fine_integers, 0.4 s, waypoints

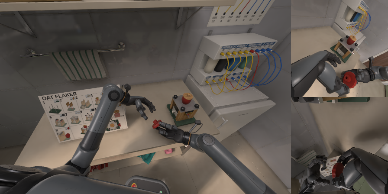R 398 -14 161, 8 88 46, 34 42 -85, 48, tips 16 14 124, 26 77 125, 6 79 124, -13 42 57. L 432 42 200, -50 -70 -51, -86 32 40, 72, tips 17 -2 124, 28 -91 125, 6 -91 125, -13 -40 67. Base. Camera 129 13 648, 68 11 -73, 16 -99 0
39809,-1446,16121,-10884,-1192,-3510,4777,1632,1395,12371,2632,7736,12453,560,7908,12433,-1346,4192,5703,43238,4213,19958,13945,-15950,2848,7205,1679,-242,12381,2759,-9078,12459,560,-9117,12460,-1312,-4038,6674,0,0,0

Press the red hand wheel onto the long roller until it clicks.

41777,-8109,15575,-11194,1147,-3599,3292,2332,5995,10771,2439,5308,11854,560,5622,11737,-1341,4244,5648,49858,1653,18634,14578,-15778,2931,5956,1686,-812,12382,2628,-8258,12459,560,-8319,12461,-1321,-4042,6629,0,0,-5
